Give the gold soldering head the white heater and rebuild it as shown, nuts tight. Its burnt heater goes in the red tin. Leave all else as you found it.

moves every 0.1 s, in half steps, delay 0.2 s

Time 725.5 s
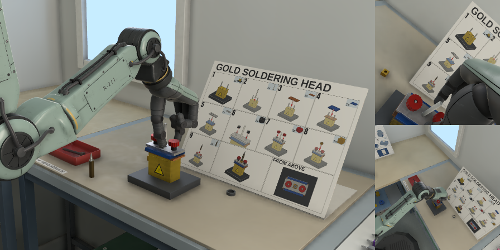C517 R493592510501600500563500577018t522530648i520581650m508552590r487548580e429563419

R507500494499472502500t497500500
R508500497499468502500
R508498497500466500500
R507498494500466500500
R505500493500466500500
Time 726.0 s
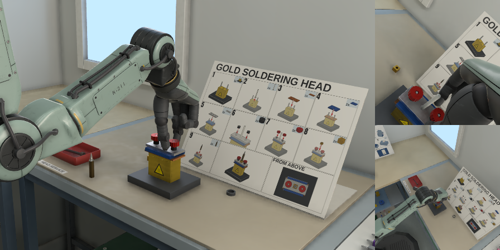C517 R495591509500600500541500591017t520531648i520581650m508552590r487548580e432563420

R506500496500470500500
R505500498499478502500
R503500499499488502500t500502500i500498500
R501500498500498500500t500504500i501496500
R501500498500504500500
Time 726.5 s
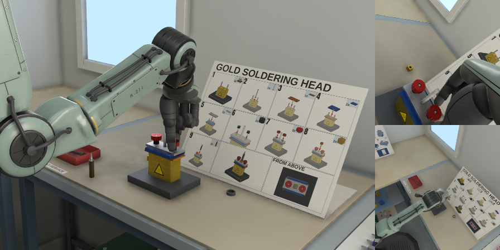C517 R496592508500600500518500598017t520531648i520581650m508552590r487548580e436562422

R498498499500506500500t499503500i500496500
R500500500500508500500t500503500i500496500
R500500500500510500500t500503500i500501500
R500500500500512500500t500499500i500499500
R500500500500516500500t501504499i501494499m500500499r500500499
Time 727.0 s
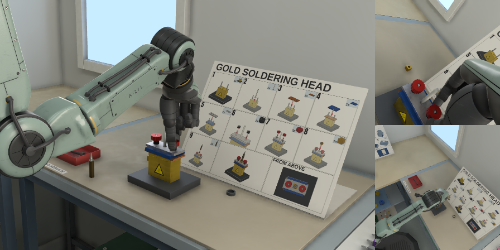C517 R496591508500600500524500597011t519535649i521578650m508552590r487548580e435562421

R498500499500522500500t501510498i501488497m500499496r500500496
R498500499500528500500t501507498i501491497
R500500500500532500500i501493498m500500496r500500496
R498500499501536498500t502507498i501492498m500500496r500500497
R498500499501536498500t503506499i501494499m500500496r500500497
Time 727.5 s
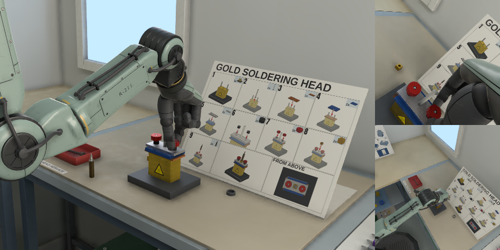C517 R496591508500600500546500589009t518535648i521576650m508552586r487548576e432563419

R500498500500536500500m500500496r500500497
R500500500500536500500t504507499i501493498m500500496r500501497
R500500500500536500500m500500496r500501497
R499500497500536500500t504509498i500492498m500500497r500501497
R498500499498536499500m500501497r500501497
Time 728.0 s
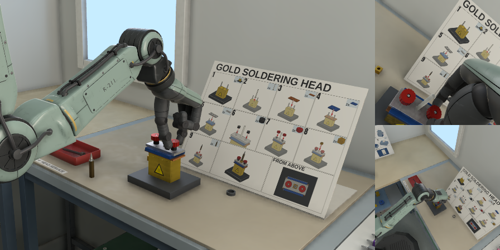C517 R496591508500600500573500568009t518536648i522575650m508552579r487549571e429563418

R498500499498536499500
R500500500500536500500t505510498i501490497m500502499r499502499
R501500498500536500500t506511498i502488497m500501499
R500500500498536499500t506513497i502487497
R498500499498536499500t506515496i502486496
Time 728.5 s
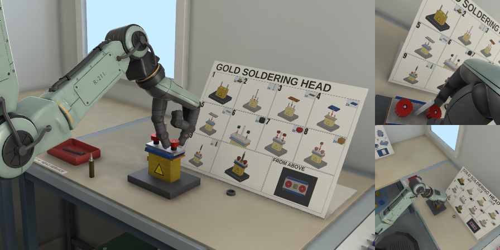C517 R496591507500600501592500539009t517536648i521575650m508554576r486552568e429563421

R497500501500534500500
R498500504500528500500
R498500504500522500500t508514496
R498498504500514500500
hold
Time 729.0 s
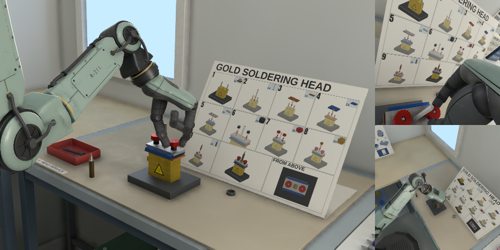C517 R496591507501600501599499511008t516537648i521575650m508554575r486552568e431562426

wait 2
R498500504t505507498i500493498
R498502504499500502500t500499500i500499500
Ri500501500
hold
Rt501500500i500501500
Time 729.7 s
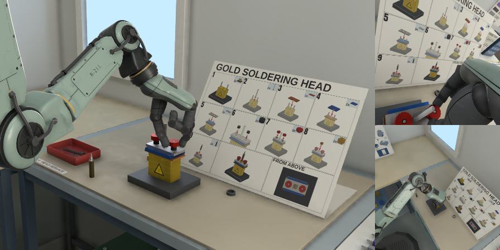C517 R496592507500600500600500508010t515536648i521576650m508554575r486552568e431562427

R500500500t500499500
R500498500t501495500i500504500m500500501r500500501
R500492500t502494500i499506499m500499506r500498505
R500474500t503496500m500498509r501497508
R500454500i499502500m500498509r501497508
R500438500t502499501m499500507r500499506
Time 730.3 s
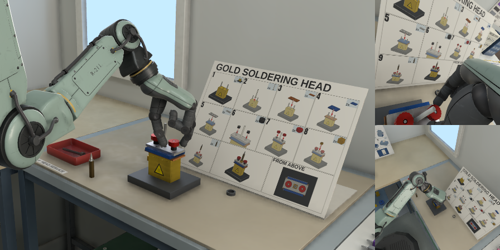C517 R496590507500600500600500509018t517530648i521582650m508553579r486550571e431562428

R500432500t501501501i499500501m499501505r500500504
R499442508500496500500t501503500i500497500
R495462517500490500500
R486480533500482500500t501508498i501491498m500500499r500500498
R480494548500474500500t500499500i500498500m500500501r500500501
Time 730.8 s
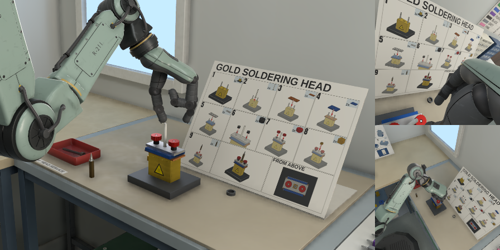C517 R496574509500600501599500511017t519531649i520583650m508552589r487549579e434560434

R478506558502468501500t501504499i501495499m500500499r500500499
R476518563503464499500t500508499i501491498m500500497r500500497
R473528565503462499500t500498501i500501500m500500501r500500501
R473534565504462502500t499496501
R475542565506464502500
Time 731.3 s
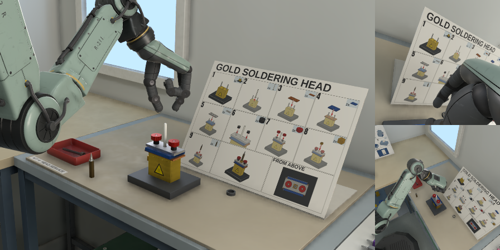C517 R490576523500600501592499538004t520539647i521573648m508552586r487549577e434559437

R477548566504464500500
R476558563504462500500
R474568561506464502500
R480574548504472502500
R486574533504480502500
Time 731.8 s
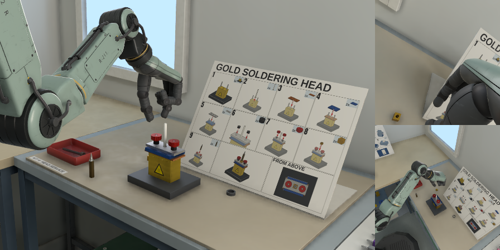C517 R483589541499600502573499568013t519533648i521579650m508552590r487549580e435558440

R492560518504490502500
R498540506
R498518499
R499506497
hold
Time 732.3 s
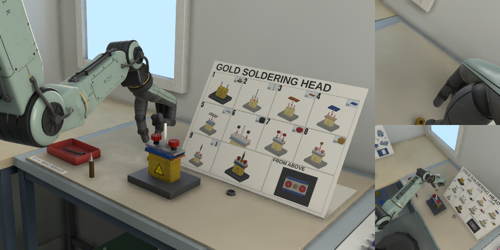C517 R481604548498600503564499577013t519533648i521579650m508552590r487549580e435558440

hold
R502516501500498500500
R500532500500494500500
R500544500
R501548498t500501500
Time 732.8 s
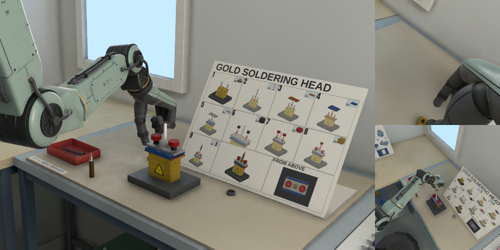C517 R481607548498600504563499577013t519533648i521579650m508552590r487549580e435558440

R501540498t500504500i500497500
R500528500
R500514500t500504500i500497500
Rt500503500i500497500
Rt500503500i500497500
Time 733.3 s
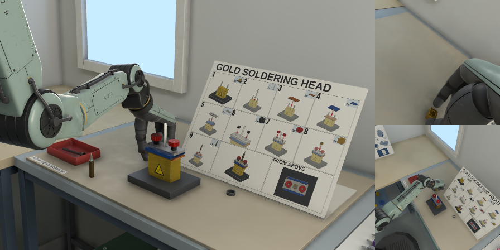C517 R481617548497600504562499578008t519537648i521576650m508552590r487549580e435558440

Rt500503500i500497500
Rt500503500i500496500
Rt500501500
R500498500i500499500
R501482498t501505498i501495498m500500498r500500498
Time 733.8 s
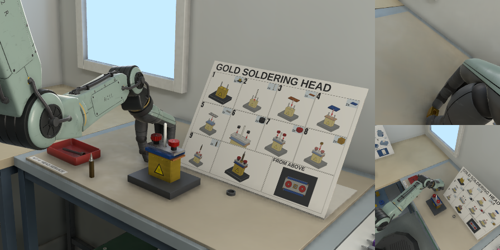C517 R481617548498600504562498578003t520540649i521573650m508552590r487549580e435558439

R500460494t501510497i501492497m500500496r500500496
R505438483
R510424472i501492498m500500496r500500496
R513418458m500500496r500500497
R515422448500502500500m500500496r500500497
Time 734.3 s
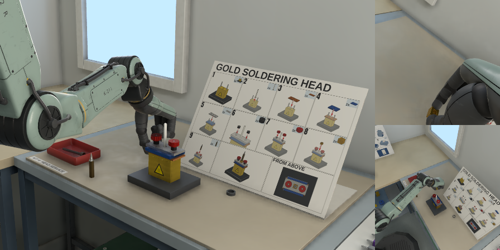C517 R481607545498600504562498578002t520541648i521572650m508552586r487549576e434559437

R518426442m500500496r500501497
R519428439
R522432433497502501500m500500496r500501497
R522438431
R520446432497502501500m500501497r500501497
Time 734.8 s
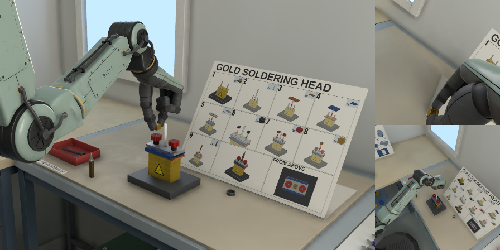C517 R486586530498600505563497577002t520541648i521572650m508553580r487550572e434561429

R520456437
R517476449
R511494463m500501499r500501499
R506508481
R502518494
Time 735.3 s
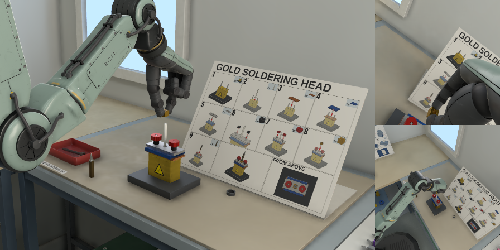C517 R491575513498600505564498577002t520541648i521572650m508554577r487551568e433562424

R500514500
R500504500
R500500500
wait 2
R500502500500502500500
R503504499500504500500
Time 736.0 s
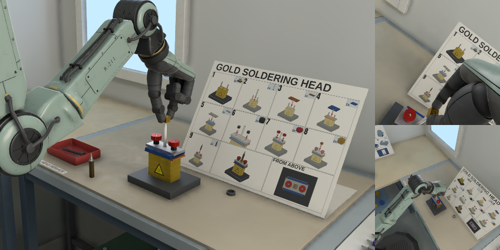C517 R491577512498600504564498577003t520541648i521572650m508555576r487552568e432562423

R501508498
R500508500
R500506500
hold
hold
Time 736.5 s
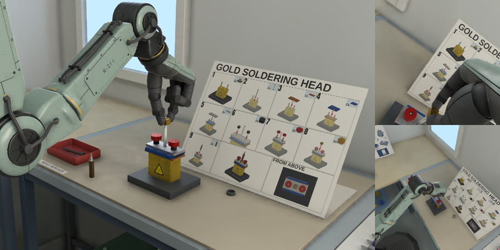C517 R491579512498600504566498575003t520541648i521572650m508555576r487552568e432562422

hold
R500518500
R500536500
R500546500
R498550499
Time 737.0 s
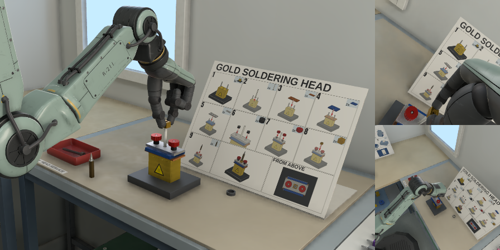C517 R491583512498600504566498575003t520541648i521572650m508555576r487552568e431563420

R498542499
R500530500
R500516500
hold
hold
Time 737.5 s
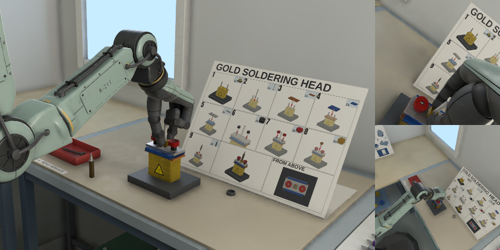C517 R491593512498600504566498575003t520541648i521572650m508555576r487552568e428563417

R500502500t501506498i501494498
Rt500502499i500498499
Rt500499500i500501500
hold
Rt500499500i500501500
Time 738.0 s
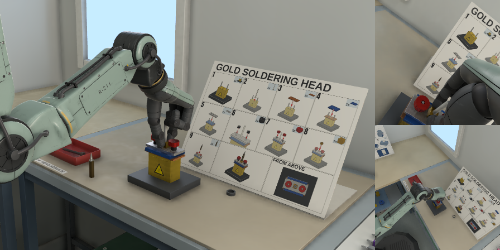C517 R491593512498600504566498575005t519539648i521573650m508555576r487552568e428563417

Ri500501500
R500498500t500497500i499503500
R500492500t500495500i499506500m500498503r500499503
R500474500m500499504r500499506
R500454500t500496500m500499509r500499506
R500430500m500501506r500499507
R500416500t500500501i500499500m500500509r500498507
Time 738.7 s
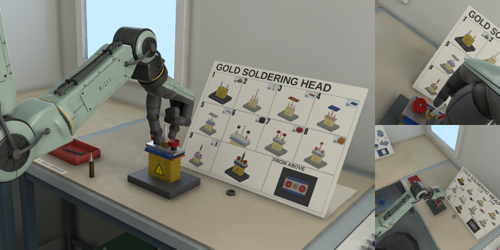C517 R491587512498600504566498575013t519534648i520579650m508553581r487550573e429563419

R490424502t500503500i500498500m500499505r500498505
R474444504t501507499i501494499m500499501r500499500
R449464509498498499500t500501500i499500500m500500501r500500501
R426482510499498497500t500498500i500501500
R408504511t500497501r500500501
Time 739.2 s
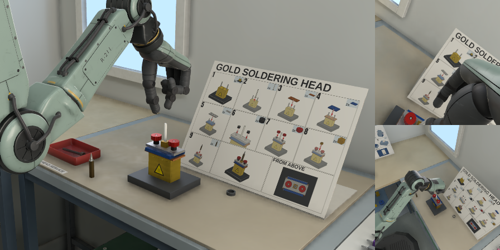C517 R485570513499600504565498576007t520538648i521576649m508552588r487548579e432562424

R401522513501500498500
R403538514499500497500
R410548512499498497500
R417560511501498498500
R424568509501498498500
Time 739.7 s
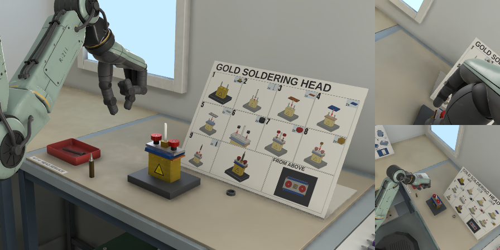C517 R460577517502600503565496576012t519535649i521578650m508552589r487548580e425563416

R442572508
R463570506
R481556503
R496538500
R500518500
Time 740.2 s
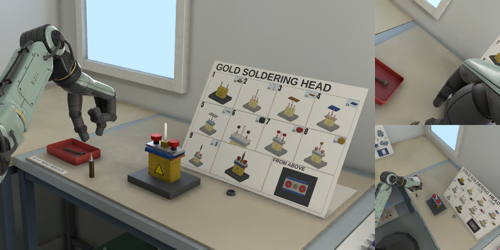C517 R446595519504600503564495576012t520535649i521578650m508552589r487548580e423563408

hold
hold
R499516497
R499534497
R498548499
